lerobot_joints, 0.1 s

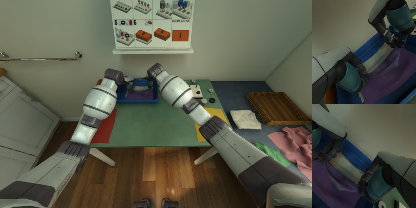R joints 61 11 -45 80 18 -73 31, 830 44 66, -1 0 -100, 98 21 -1, 0, tips 21 39 152, 29 57 153, 7 59 152. L joints 47 21 -20 89 24 -73 8, 808 199 53, -1 0 -100, -98 21 1, 0, tips 24 -55 150, 30 -76 153, 6 -70 153. Torso joints 510. Base. Head 0 52. Camera 170 0 693, 61 0 -79, 0 -100 0
{"right_j1.pos": 61.4, "right_j2.pos": 10.9, "right_j3.pos": -45.0, "right_j4.pos": 80.0, "right_j5.pos": 18.5, "right_j6.pos": -72.7, "right_j7.pos": 30.6, "right_grip.pos": 0, "right_thumb_x.pos": 21.2, "right_thumb_y.pos": 38.6, "right_thumb_z.pos": 152.3, "right_index_x.pos": 29.4, "right_index_y.pos": 56.9, "right_index_z.pos": 152.9, "right_middle_x.pos": 6.8, "right_middle_y.pos": 59.3, "right_middle_z.pos": 152.1, "left_j1.pos": 47.4, "left_j2.pos": 21.0, "left_j3.pos": -20.1, "left_j4.pos": 89.4, "left_j5.pos": 24.4, "left_j6.pos": -73.0, "left_j7.pos": 7.6, "left_grip.pos": 0, "left_thumb_x.pos": 23.8, "left_thumb_y.pos": -54.5, "left_thumb_z.pos": 149.7, "left_index_x.pos": 30.1, "left_index_y.pos": -75.6, "left_index_z.pos": 153.3, "left_middle_x.pos": 6.1, "left_middle_y.pos": -69.5, "left_middle_z.pos": 153.4, "t1.pos": 509.6, "forward.pos": 0.0, "left.pos": 0.0, "turn_left.pos": 0.0, "pan.pos": -0.1, "tilt.pos": 52.1}

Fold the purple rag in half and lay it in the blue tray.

{"right_j1.pos": 62.0, "right_j2.pos": 10.0, "right_j3.pos": -45.0, "right_j4.pos": 76.3, "right_j5.pos": 18.3, "right_j6.pos": -69.9, "right_j7.pos": 29.8, "right_grip.pos": 0, "right_thumb_x.pos": 24.4, "right_thumb_y.pos": 61.7, "right_thumb_z.pos": 144.4, "right_index_x.pos": 28.6, "right_index_y.pos": 44.0, "right_index_z.pos": 147.2, "right_middle_x.pos": 6.2, "right_middle_y.pos": 56.9, "right_middle_z.pos": 150.3, "left_j1.pos": 48.1, "left_j2.pos": 20.4, "left_j3.pos": -20.4, "left_j4.pos": 87.2, "left_j5.pos": 24.2, "left_j6.pos": -71.6, "left_j7.pos": 7.0, "left_grip.pos": 0, "left_thumb_x.pos": 24.1, "left_thumb_y.pos": -68.2, "left_thumb_z.pos": 144.0, "left_index_x.pos": 29.6, "left_index_y.pos": -64.4, "left_index_z.pos": 149.4, "left_middle_x.pos": 6.4, "left_middle_y.pos": -62.8, "left_middle_z.pos": 150.3, "t1.pos": 509.6, "forward.pos": -0.1, "left.pos": 0.0, "turn_left.pos": 0.0, "pan.pos": -0.1, "tilt.pos": 52.0}
